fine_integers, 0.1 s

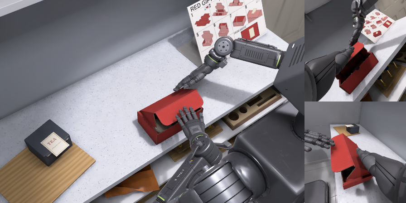R 493 -128 980, -47 24 -85, 65 75 -14, 25, tips 46 87 62, 22 120 81, 4 129 86, -15 121 82, -33 103 71. L 373 -10 969, 30 -22 -93, -89 29 -35, 25, tips 46 -87 63, 23 -120 81, 4 -129 85, -15 -122 81, -34 -103 71. Base. Camera -91 512 2021, 50 -36 -79, -58 -81 1
49254,-12765,98033,-9487,-24116,-722,2489,4608,8707,6221,2203,12029,8143,408,12883,8617,-1519,12120,8225,-3345,10305,7143,37306,-973,96934,-17170,24275,-5377,2509,4628,-8710,6250,2263,-12049,8126,373,-12908,8534,-1466,-12183,8150,-3377,-10335,7129,0,0,0

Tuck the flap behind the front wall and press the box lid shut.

48391,-12047,96927,-9210,-24646,-533,2452,4610,8703,6224,2197,12029,8144,401,12897,8629,-1512,12122,8222,-3298,10288,7176,38483,-1577,94705,-16687,23862,-5914,2517,4630,-8713,6242,2262,-12060,8114,368,-12905,8539,-1457,-12163,8198,-3385,-10343,7118,6,12,-3
